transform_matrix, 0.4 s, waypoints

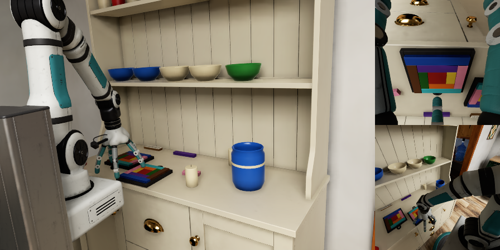R 392 91 98, 10 -1 -99, 87 49 8, 158, tips 0 -91 146, 86 -28 147, 53 73 146, -53 72 147, -86 -28 147. Base. Camera -454 -653 489, 86 46 -23, 45 -89 -6
matrix: -0.481 0.871 0.102 0.392 0.874 0.485 -0.014 0.091 -0.062 0.083 -0.995 0.098; gripper: 0.158; thumb: 0.000 -0.091 0.146; index: 0.086 -0.028 0.147; middle: 0.053 0.073 0.146; ring: -0.053 0.072 0.147; little: -0.086 -0.028 0.147
base: 0.000 0.000 0.000

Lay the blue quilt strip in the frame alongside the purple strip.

matrix: -0.481 0.871 0.096 0.375 0.875 0.485 -0.014 0.094 -0.059 0.077 -0.995 0.116; thumb: 0.000 -0.090 0.147
